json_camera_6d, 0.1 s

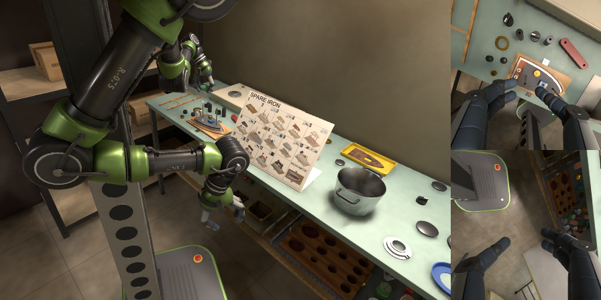R 3 205 782, 25 72 65, 90 -41 11, 49, tips 0 -34 146, 12 32 147, -12 32 147. L -111 -316 1411, -2 73 68, 89 32 -32, 29, tips 0 24 146, 12 -23 147, -12 -22 147. Base. Camera 775, 4 -81 -59
{"right": {"position": [0.003, 0.205, 0.782], "rotation": [-0.349, -0.560, 0.752, 0.904, -0.412, 0.113], "gripper": 0.049, "thumb": [0.000, -0.034, 0.146], "index": [0.012, 0.032, 0.147], "middle": [-0.012, 0.032, 0.147]}, "left": {"position": [-0.111, -0.316, 1.411], "rotation": [0.450, -0.600, 0.661, 0.893, 0.318, -0.319], "gripper": 0.029, "thumb": [0.000, 0.024, 0.146], "index": [0.012, -0.023, 0.147], "middle": [-0.012, -0.022, 0.147]}, "base": [0.000, 0.000, 0.000]}

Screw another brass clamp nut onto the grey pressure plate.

{"right": {"position": [0.003, 0.205, 0.782], "rotation": [-0.349, -0.560, 0.752, 0.904, -0.412, 0.113], "gripper": 0.050, "thumb": [0.000, -0.034, 0.146], "index": [0.012, 0.033, 0.147], "middle": [-0.012, 0.033, 0.147]}, "left": {"position": [-0.138, -0.320, 1.420], "rotation": [0.115, -0.608, 0.786, 0.992, 0.104, -0.065], "gripper": 0.029, "thumb": [0.000, 0.024, 0.146], "index": [0.012, -0.023, 0.147], "middle": [-0.012, -0.023, 0.146]}, "base": [0.000, 0.000, 0.000]}
